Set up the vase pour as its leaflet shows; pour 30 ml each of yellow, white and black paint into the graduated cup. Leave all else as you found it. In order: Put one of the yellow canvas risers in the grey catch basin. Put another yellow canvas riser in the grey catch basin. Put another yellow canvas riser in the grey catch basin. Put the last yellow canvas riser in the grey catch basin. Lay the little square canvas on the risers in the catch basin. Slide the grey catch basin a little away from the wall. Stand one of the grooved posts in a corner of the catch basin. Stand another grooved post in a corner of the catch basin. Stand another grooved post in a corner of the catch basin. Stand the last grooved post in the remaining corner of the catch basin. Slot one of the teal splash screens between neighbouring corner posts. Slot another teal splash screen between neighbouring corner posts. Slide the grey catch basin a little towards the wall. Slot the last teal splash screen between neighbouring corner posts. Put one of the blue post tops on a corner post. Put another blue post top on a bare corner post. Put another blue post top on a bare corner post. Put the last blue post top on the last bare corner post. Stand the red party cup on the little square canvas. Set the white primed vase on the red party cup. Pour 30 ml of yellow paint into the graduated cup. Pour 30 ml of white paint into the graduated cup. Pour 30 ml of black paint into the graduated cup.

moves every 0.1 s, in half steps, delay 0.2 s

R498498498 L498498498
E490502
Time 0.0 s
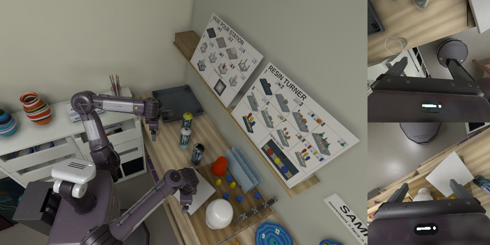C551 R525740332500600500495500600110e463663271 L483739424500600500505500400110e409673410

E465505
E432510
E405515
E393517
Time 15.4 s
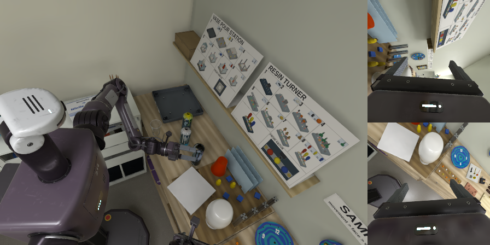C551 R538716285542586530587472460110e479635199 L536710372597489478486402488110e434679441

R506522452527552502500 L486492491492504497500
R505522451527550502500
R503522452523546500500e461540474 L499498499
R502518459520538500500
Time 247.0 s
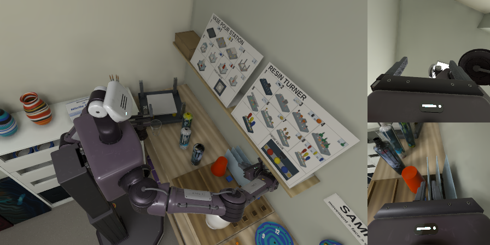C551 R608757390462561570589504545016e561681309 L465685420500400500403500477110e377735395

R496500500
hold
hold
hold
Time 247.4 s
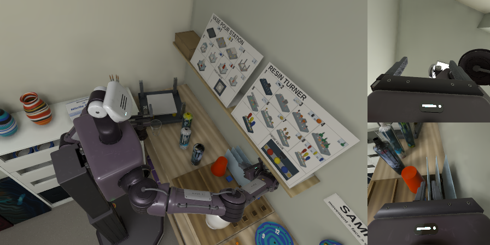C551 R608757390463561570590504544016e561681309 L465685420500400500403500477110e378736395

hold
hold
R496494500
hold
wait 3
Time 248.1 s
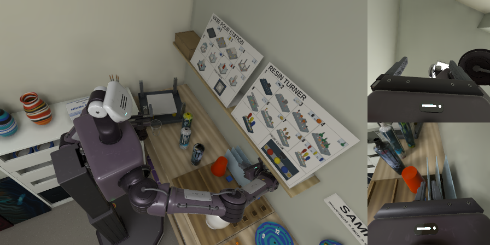C551 R608756389463561570590504544016e561681308 L465685420500400500403500477110e378736395

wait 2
R494514500498500500500
R490530499
R492534499
R496526500500502498500
R496514500
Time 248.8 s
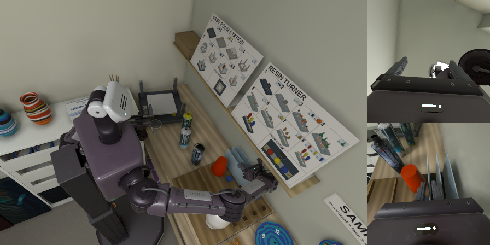C551 R608760389463562569590505544016e561683309 L465685420500400500403500477110e378736395

hold
hold
R496496500500500500484
hold
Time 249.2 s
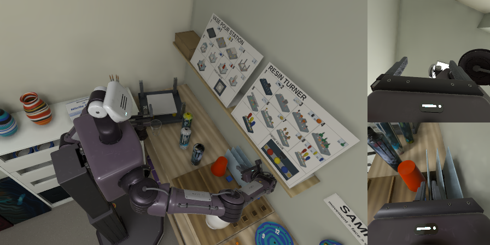C551 R607764389464562570590504543016e561685309 L465685420500400500403500477110e378736395

hold
hold
hold
hold
hold
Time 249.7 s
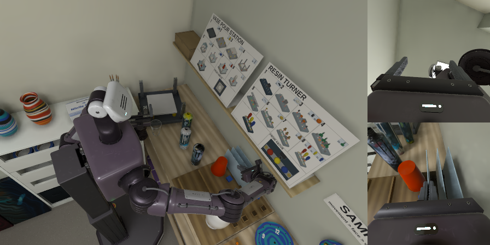C551 R607764389464562570590504543003e561685309 L465685420500400500403500477110e378736395

hold
R498482502
R498466502
R496462500
R496468500
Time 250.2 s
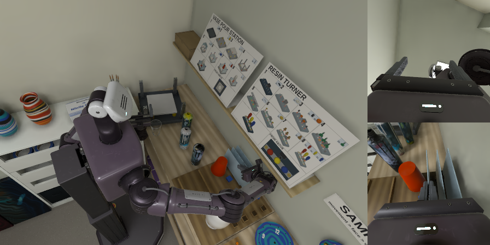C551 R608762389464562570590504543003e561684309 L465685420500400500403500477110e378736395

R496478500
R496488498
R493484483504510498500
R488470465510522497500
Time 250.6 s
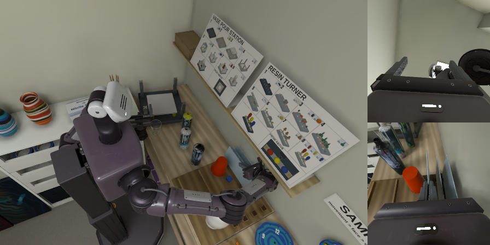C551 R607756389464562570590504543003e561680307 L465685420500400500403500477110e378736395

R482448441514534495500
R475434426517544493500
R467422428518550493500
R458416441516552495500
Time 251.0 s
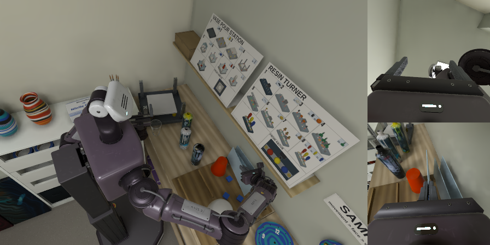C551 R605748380481557580597498524003e557677287 L465685420500400500403500477110e377735395

R447416484506548502500
R436420534495538510500
R435434572487528513500
R440448588481522515500e541464543
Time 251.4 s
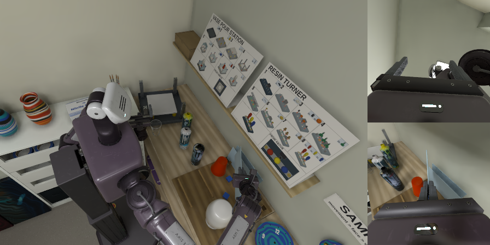C551 R595730371514551585599496486002e537678257 L464685419500400499403500477110e378736395

R448450587481526515500e554450562
R457448575485538513500e553444576
R473454544492550505500e539448569
R493462512496556498500
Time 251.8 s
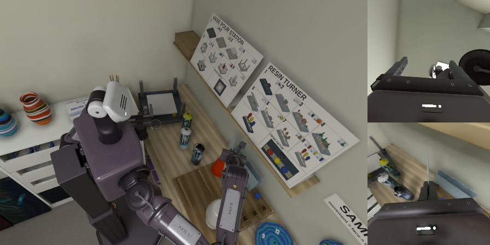C551 R584719390525564573594504465002e543671265 L465685421500400500403500477110e378736395

R505472492500552496500
R509480487502546496500
R509486489502534496500
R504490494500522498500
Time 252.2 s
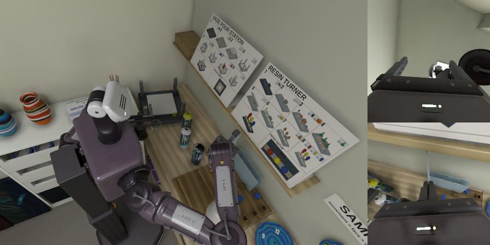C551 R583711392551565556573502432002e550661277 L464685420500400500403500477110e378736395

R500494496500512498500
R498496498
R496498498500502500500
hold
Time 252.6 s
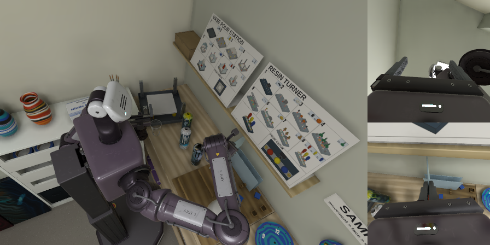C551 R584710391560563548562501422002e552657284 L465685420500400500403500477110e378736395

R498498500
hold
hold
hold
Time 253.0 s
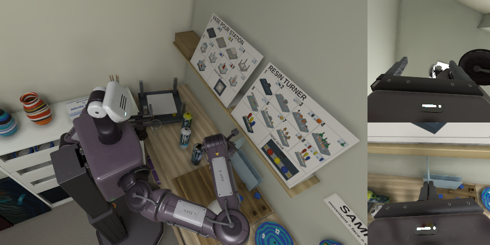C551 R584710391560564548561501421002e552657284 L465685420500400500403500477110e378736395

R496500500
hold
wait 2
B499502502
B496508511
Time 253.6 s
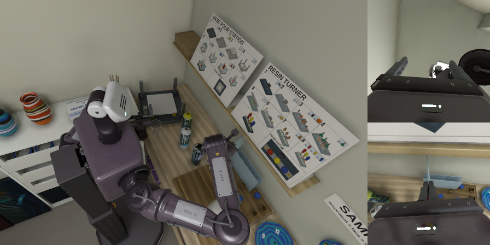C551 R584710391560564548561501421002e552657284 L465685420500400500403500477110e378736395

B490517524
B483527538
B477536550
B473543560
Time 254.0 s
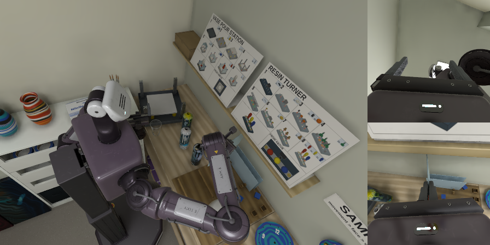C551 R581711397558564550564502423002e551657290 L460685422500400500404500473110e373736395

B470548567
B468550571
B467550571
R502498494 B468548569
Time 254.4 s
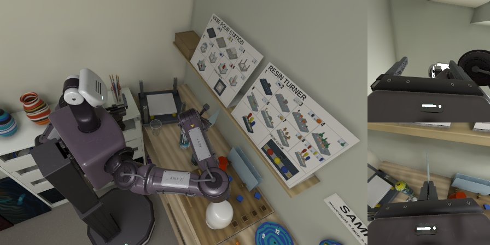C551 R548710430549564560577501436002e540657320 L425685434500400500410500456110e346735390

B471545564
B475539556
B479532546
B485524534
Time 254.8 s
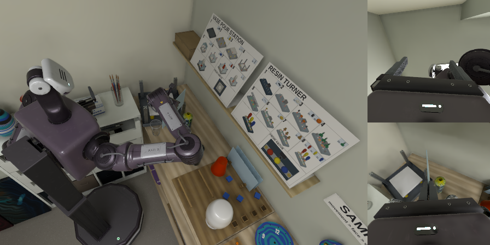C551 R505710461535564569589501454002e520657350 L384685438500400500421500438110e315736379

B492514520
hold
hold
hold
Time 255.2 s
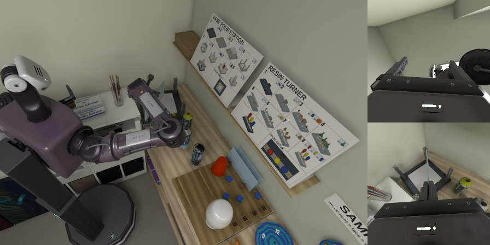C551 R480710473528564572593501464002e508657364 L362685437500400500428500430110e301736371

hold
hold
hold
hold
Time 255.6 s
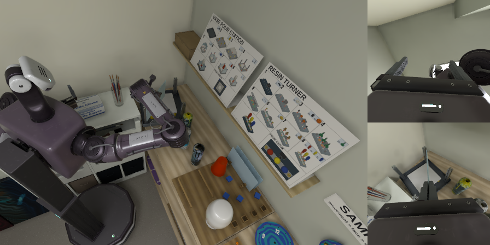C551 R483711473527564572593502464002e508657364 L365685437500400500428500430110e302736371

hold
hold
hold
R504500505500512500500
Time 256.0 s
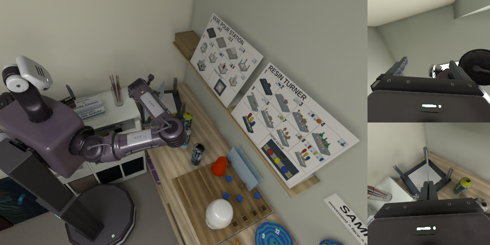C551 R481710473527564572593501464002e508657365 L363685437500400500428500430110e302736371

R510502514500524500500
R519506525498538499500
R526512533498550499500e443446607
R528512537498556499500e417430613
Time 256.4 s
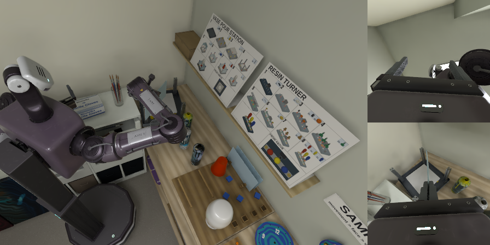C551 R483710474533564569590502456002e507655370 L364685437500400500428500430110e302736371

R529508535498560499500e402436610
R530508530500560500500e392454603
R528508529500558500500e389474594
R525508524500550500500e398492580
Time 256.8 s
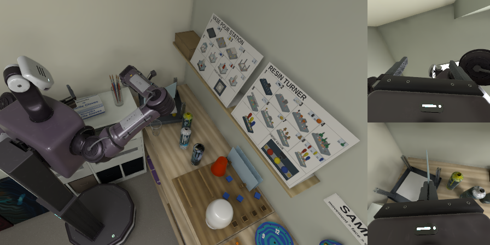C551 R490714482558565549564500423002e490643393 L364685437500400500428500430110e302736371

R520510521500540500500e423514566
R512516511500526500500
R505520503500514500500
R504512498
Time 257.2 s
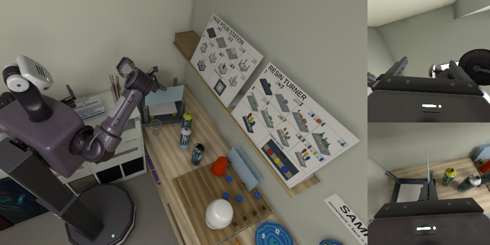C551 R495716489572565523530500405002e470641411 L363685437500400500428500430110e301736371

hold
hold
hold
hold
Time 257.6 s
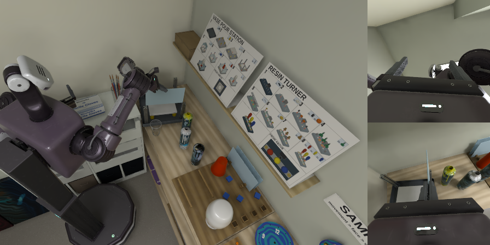C551 R496719490574565518524500403002e467644414 L363685437500400500428500430110e301736371

hold
R501498498
R502498497
hold
hold
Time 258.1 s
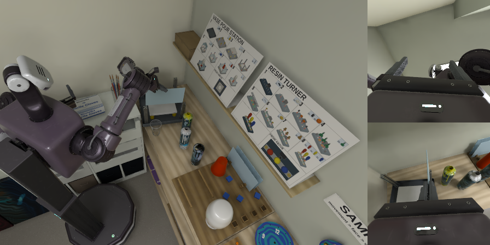C551 R496719490574565518525500403002e467644414 L363685437500400500428500430110e301736371

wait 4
R499500497
R499504497
R499508497
R498510496501502498500
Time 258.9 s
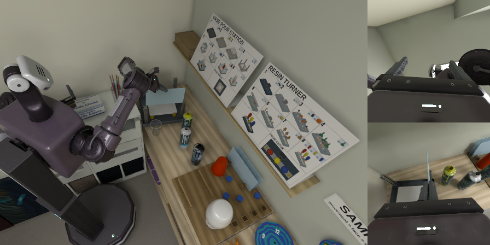C551 R496719490574565518525500403002e467644414 L363685437500400500428500430110e301736371

R499510497
R504506498
R507504497
R502504497502500497500
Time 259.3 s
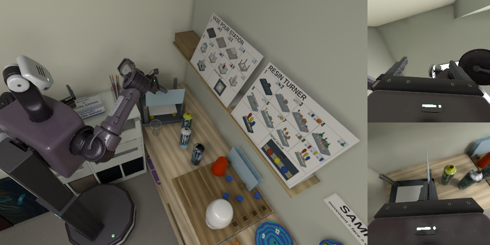C551 R496722490574565518524500403002e467645415 L363685437500400500428500430110e301736371

R496504495502500494500
R493504495502498494500
R495506497
R496508495
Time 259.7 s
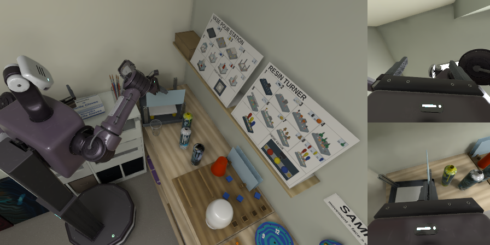C551 R497723490576563519524500403002e467646416 L363685437500400500428500430110e301736371

R498506496
R499502497500502500500
hold
hold
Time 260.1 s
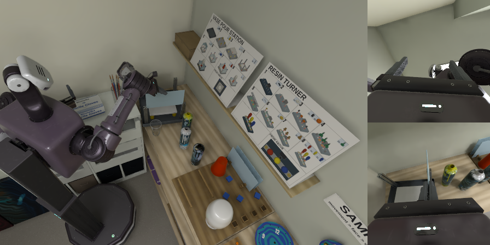C551 R496725489576562520525500403002e466647416 L363685437500400500428500430110e301736371

hold
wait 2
R498498496
hold
hold
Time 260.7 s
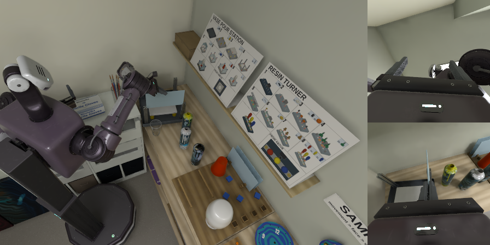C551 R496725489576562519524500403002e466647417 L363685437500400500428500430110e301736371

hold
R501508496
R501520496
R502530497
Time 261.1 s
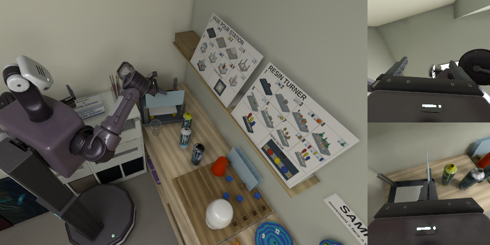C551 R496725489576562519524500403002e466647417 L363685437500400500428500430110e301736371

R501534498
R499542497
R499548497
R499552497
